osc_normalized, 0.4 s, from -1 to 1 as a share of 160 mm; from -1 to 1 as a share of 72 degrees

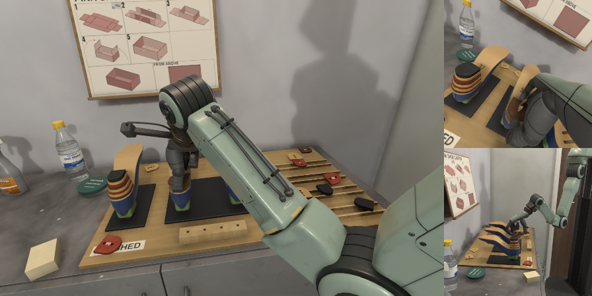R 601 179 118, 4 15 -99, 93 -38 -2, 29, tips 21 24 130, 22 90 132, 8 54 76, -14 52 68. Base. Camera 144 282 423, 80 -41 -43, -47 -88 -5

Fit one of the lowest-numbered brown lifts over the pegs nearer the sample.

[-0.001, 0.000, 0.087, 0.000, 0.001, 0.007, 0.47, -0.010, -0.058, 0.021, -0.007, 0.062, 0.031, 0.000, 0.000, 0.000, 0.000, 0.000, 0.000, 0.000, 0.000, 0.000]
